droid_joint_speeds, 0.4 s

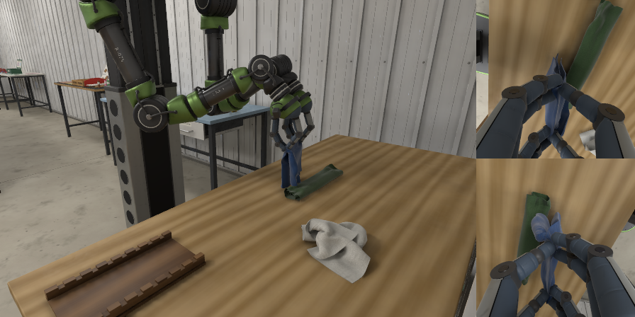R joints -44 14 103 -16 -77 -159, 480 121 1007, 4 2 -100, -93 -36 -4, 0, tips 0 -9 145, 12 3 146, -12 3 146. L joints -5 -7 129 -11 -80 -165, 463 213 1008, 5 1 -100, 98 21 5, 0, tips 0 12 144, 12 -1 146, -12 -6 146. Torso joints 718. Base. Camera 974 -609 1279, -65 68 -34, 73 69 -1

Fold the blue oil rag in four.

[-0.09, -0.22, 0.14, -0.12, 0.22, 0.09, 1.00, 0.000, 0.000, 0.000, 0.000, 0.000, 0.000, 0.000, 0.000, 0.000, -0.08, -0.28, 0.09, -0.08, 0.35, 0.08, 1.00, 0.000, 0.000, 0.000, 0.000, 0.000, 0.000, 0.000, 0.000, 0.000, 0.000, 0.000, 0.000, 0.000]
